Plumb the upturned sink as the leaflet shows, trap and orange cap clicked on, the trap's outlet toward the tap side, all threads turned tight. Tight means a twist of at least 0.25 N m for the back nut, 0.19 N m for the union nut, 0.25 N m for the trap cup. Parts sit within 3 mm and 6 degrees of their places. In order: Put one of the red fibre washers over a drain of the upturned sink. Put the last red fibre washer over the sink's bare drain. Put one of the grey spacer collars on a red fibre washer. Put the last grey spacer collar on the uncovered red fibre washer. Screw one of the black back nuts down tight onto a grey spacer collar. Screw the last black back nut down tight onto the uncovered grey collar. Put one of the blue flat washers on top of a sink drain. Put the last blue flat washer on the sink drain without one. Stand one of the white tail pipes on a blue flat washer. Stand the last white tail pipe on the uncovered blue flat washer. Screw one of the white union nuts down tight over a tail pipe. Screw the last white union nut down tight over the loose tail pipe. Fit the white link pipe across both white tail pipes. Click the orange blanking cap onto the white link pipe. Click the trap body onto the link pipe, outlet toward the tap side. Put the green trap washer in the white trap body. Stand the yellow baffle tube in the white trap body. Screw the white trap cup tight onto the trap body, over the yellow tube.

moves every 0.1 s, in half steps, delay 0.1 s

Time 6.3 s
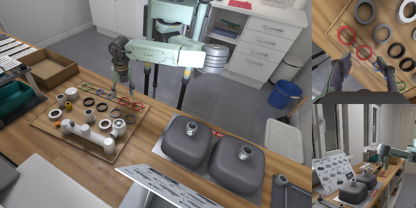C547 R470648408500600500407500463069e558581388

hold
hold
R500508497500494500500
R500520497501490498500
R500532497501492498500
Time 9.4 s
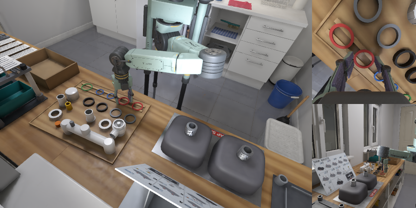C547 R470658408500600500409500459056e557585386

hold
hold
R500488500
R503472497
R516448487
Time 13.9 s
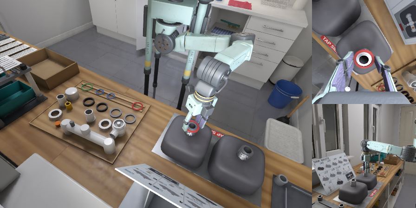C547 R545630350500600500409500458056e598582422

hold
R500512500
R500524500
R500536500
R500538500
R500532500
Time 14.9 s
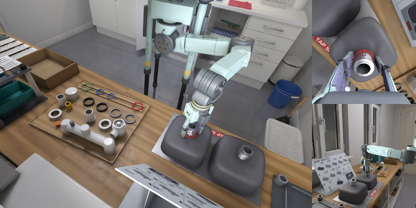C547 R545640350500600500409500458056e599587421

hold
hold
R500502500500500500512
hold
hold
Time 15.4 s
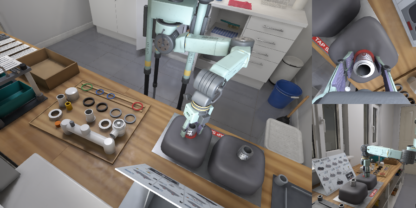C547 R545641350500600500409500458058e599587422

hold
hold
hold
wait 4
R500488500
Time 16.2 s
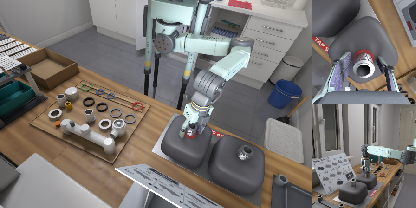C547 R545641350500600500409500458068e599587422

R500472500
R500452500
R497438500
R491426508
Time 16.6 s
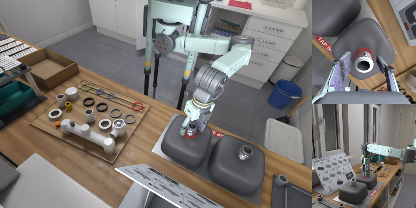C547 R545634350500600500409500458068e598583422

R479426519
R454440542
R426460566
R411490580
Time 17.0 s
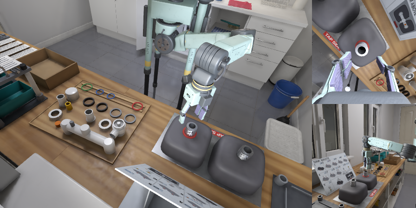C547 R540621354500600500409500458068e597577422

R406516583
R407540581e489492488
R411554577e487496481
R414564577e482500472
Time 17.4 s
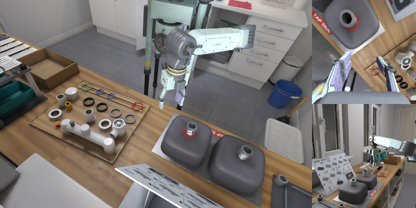C547 R518624373501600499409500458068e594573420

R417566574
R417568574
R421564569
R426558566
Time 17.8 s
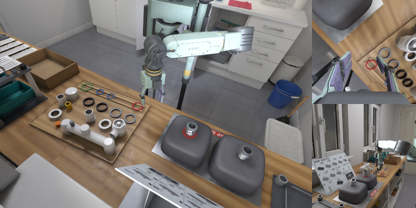C547 R503636387501600500409501458068e589573414

R439548553e457518448
R456534539e468538454
R472522524e482534469
R488510511
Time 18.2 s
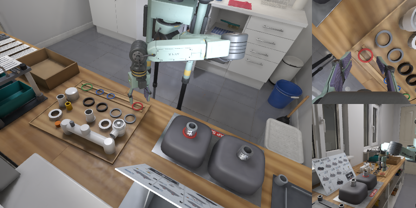C547 R490646398501600500409501458068e579576402

hold
hold
hold
hold
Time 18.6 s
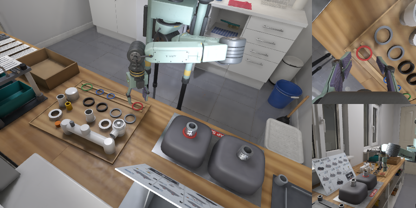C547 R488648400500600500409500458068e578578401

R498512499
R500526497
R501538498
R502542501
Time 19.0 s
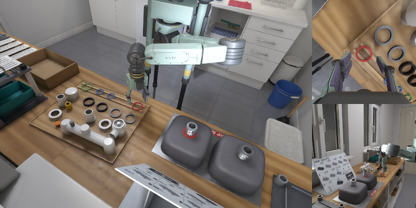C547 R488650399500600500409500458068e578579400

R500536500
R500524500
R500512500
hold
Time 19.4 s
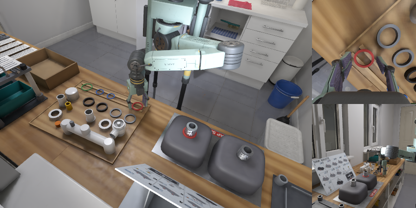C547 R488658400500600500409500458068e577583399

hold
R500500500500500500486
hold
hold
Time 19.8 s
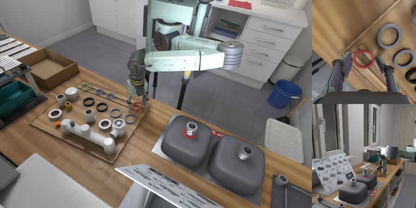C547 R488658400500600500409500458065e577583399

hold
hold
R500502500500500500500
R500502500500500500497
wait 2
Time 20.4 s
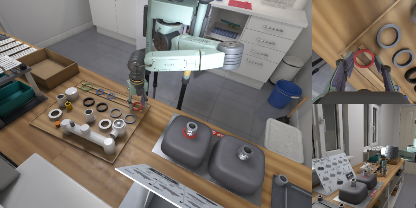C547 R488658399500600500409500458056e577583399

hold
hold
R503488500
R504472498
R518446489
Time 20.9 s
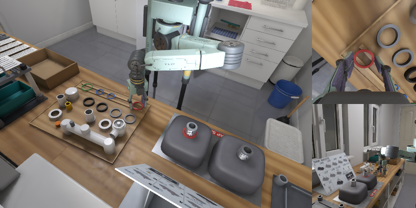C547 R489655399500600500409500458056e578581400

R535428474
R560422457
R579426444
R593434434
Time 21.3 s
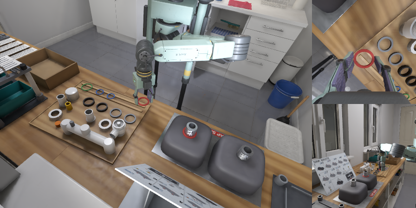C547 R498641393500600500409500458056e585578407

R599444429
R605452426
R603458428
R606462425
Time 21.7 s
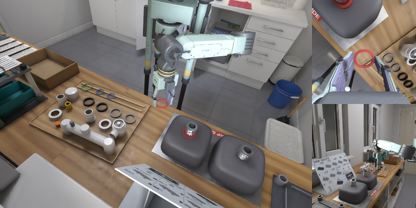C547 R519630378499600500409499458056e597579421

R606466422
R606470422
R608474422e503474521
R608478422e497466516
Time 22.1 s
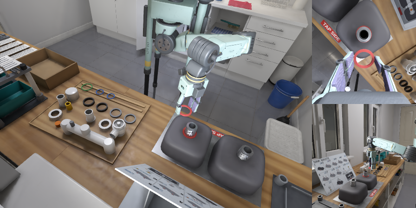C547 R541622362499600501409499458056e601581427

R610480420e493480499
R610488417
R608496419
R607506420
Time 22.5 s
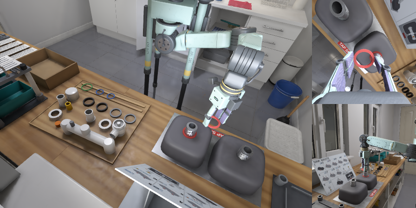C547 R564619345499600501409499458056e599578427

R606512422
R595520428
R583526439
R556524458
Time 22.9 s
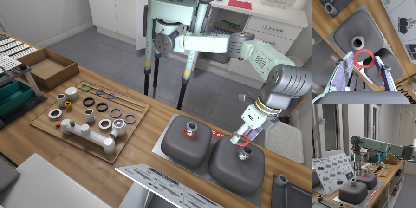C547 R587622329499600501409499458056e594581416

R534518476
R515510489
hold
hold
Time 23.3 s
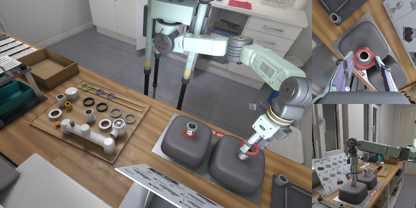C547 R591625326500600500409500458056e593583414

R501500498
hold
hold
hold
R498510499
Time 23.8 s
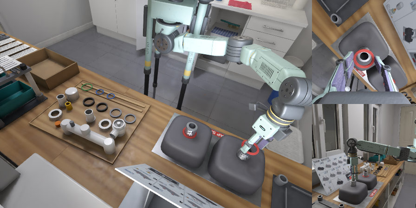C547 R592625325500600500409500458056e593583414

R500518497
R500522497
R500518500
R500516500
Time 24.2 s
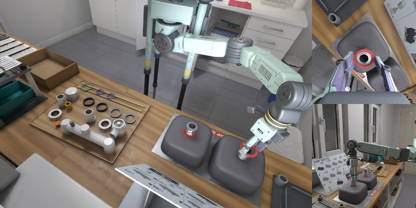C547 R591629325500600500409500458056e593585414

R500512500
hold
R500502500
hold
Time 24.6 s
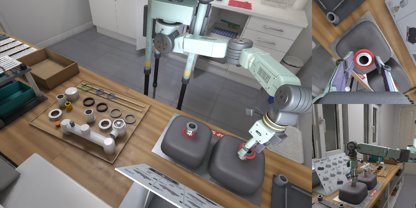C547 R591630325500600500409500458056e593585414

hold
R499500502
hold
R499500502
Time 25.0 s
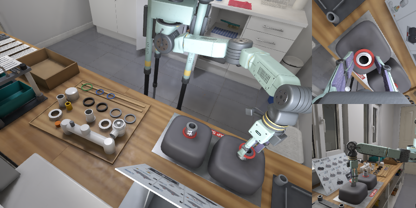C547 R591630325500600500409500458056e594585414

R499504502
R500506500
R501508498
hold
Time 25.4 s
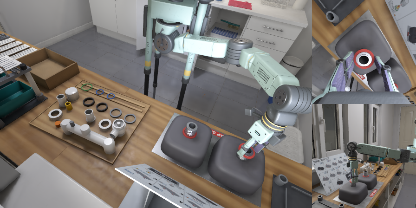C547 R591631325500600500409500458056e594586414

hold
hold
R500510500
R500522500
R500532500
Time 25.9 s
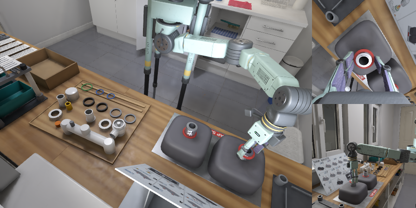C547 R591633325500600500409500458056e594587414

R500534500
R500528500
R501518498
R500514500
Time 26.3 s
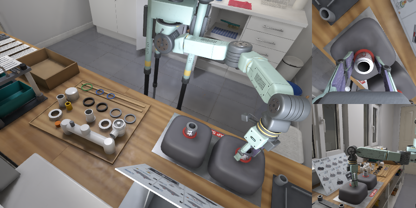C547 R591639325500600500409500458056e595589415

R500512500
R500508500
hold
hold
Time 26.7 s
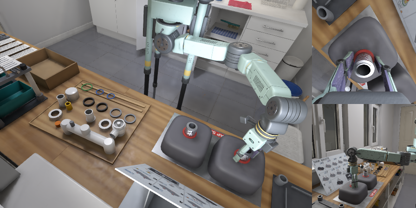C547 R591641325500600500409500458056e595591415

R500502500500500500512
hold
hold
hold
hold
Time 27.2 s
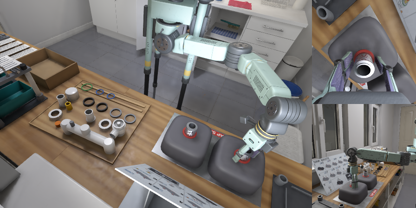C547 R591641325500600500409500458066e595591415

hold
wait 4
R500488500
R500472500
R500450500
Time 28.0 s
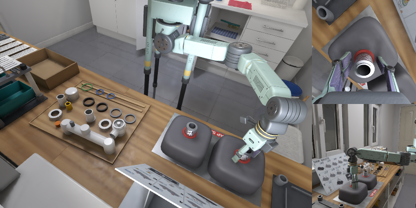C547 R591639325500600500409500458068e595589415

R497434500
R488424505500492500500
R471422515500484500503
R442432532500478500500
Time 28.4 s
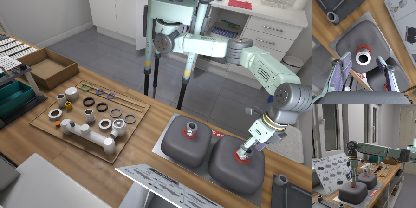C547 R590627325500600500410500456068e593584414

R410448547500472500500
R396472558502470501500
R389494563502468501500
R385510568502468501500
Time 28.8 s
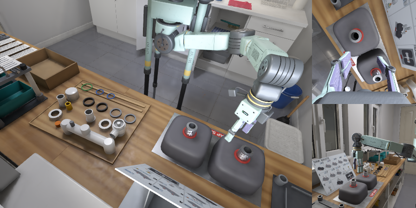C547 R574616334500600499420500440071e595577420

R389522566502470501500
R390532564502470501500
R392538563500468503500
R387542562502468504500e492490494
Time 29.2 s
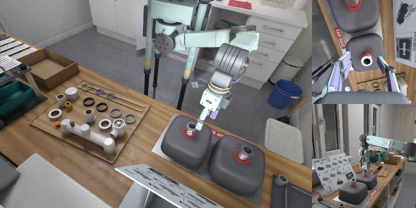C547 R547621350501600499438500421071e597574424

R388544557503470503500
R387546556502470501500
R387544553500470503500e475518455
R385544552500468503500e468524444
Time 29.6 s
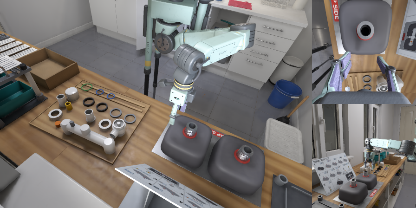C547 R523630362501600500458500409071e592573418

R382544549500468503500
R386540548502470501500
R383540548502470501500e436520427
R397536541502472501500e438530431
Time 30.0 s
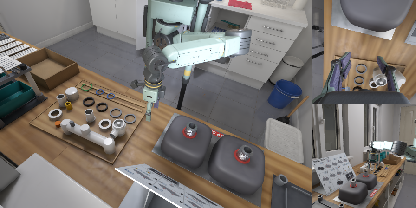C547 R502638371500600500477500403071e584573408

R415530533499478502500e442514448
R438518524499484502500
R460510513500490503500
R481506507502494501500
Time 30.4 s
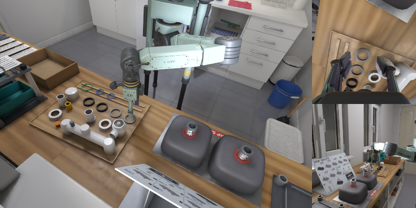C547 R482644379500600500495500400071e570576395

hold
hold
hold
hold
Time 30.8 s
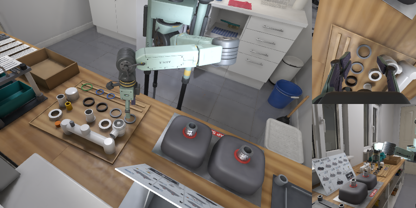C547 R481645380500600500496500400071e569576395

R500510500
R500522500
R502542501
R500554500
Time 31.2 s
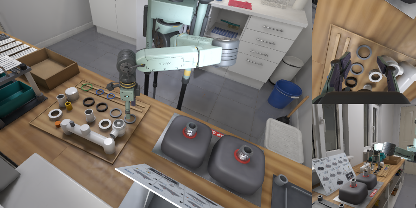C547 R481647380500600500496500400071e569577395

R500550500
R500538500
R502526501
R500518500
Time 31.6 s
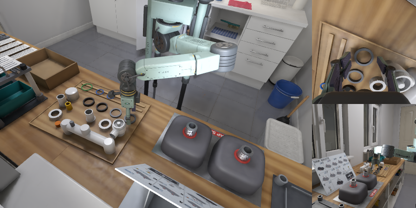C547 R481657380500600500496500400071e569582393

R500510500
R500504500
hold
R500500500499500502481
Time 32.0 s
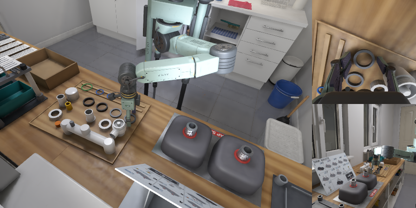C547 R481660380500600500496500400071e569583393

hold
R500500500500500500500
hold
hold
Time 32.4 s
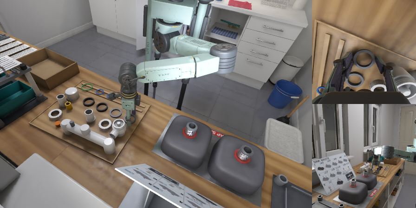C547 R481660380500600500496500400059e569583393

hold
hold
R500500500500500500494
hold
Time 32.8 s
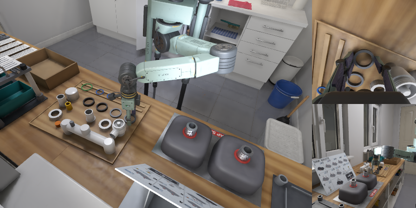C547 R481660380500600500496500400056e569583393

hold
hold
hold
R500488500
R503474500
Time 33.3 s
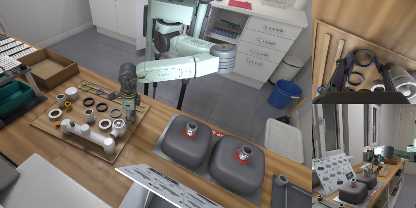C547 R481659380500600500496500400056e569583393

R512452495
R527434489
R551424480
R570420473
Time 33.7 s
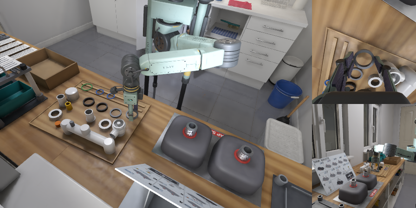C547 R485648378499600500496500400056e572579396

R585424467
R592432463
R596440458
R600444453
